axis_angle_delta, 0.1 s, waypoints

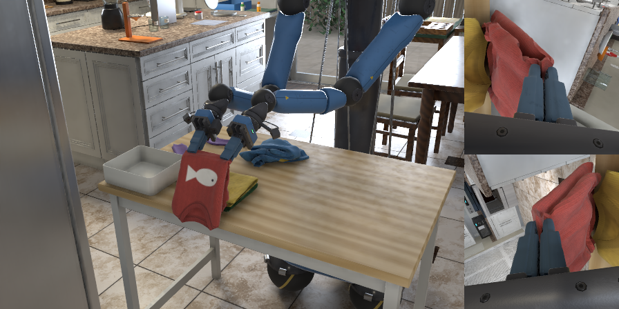R 739 -262 940, 86 6 -50, -50 2 -86, 6. L 743 -149 941, 86 -12 -50, 50 -2 87, 6. Base. Camera 1814 457 1505, -80 -44 -41, -47 88 -3

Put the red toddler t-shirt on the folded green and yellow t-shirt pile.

right position: -3.4 0.1 -1.7; gripper: 0.7
left position: -3.4 0.1 -1.7; rotation: -0.69 -0.68 -0.23 0.3; gripper: 0.7
base: 0.1 0.0 0.0
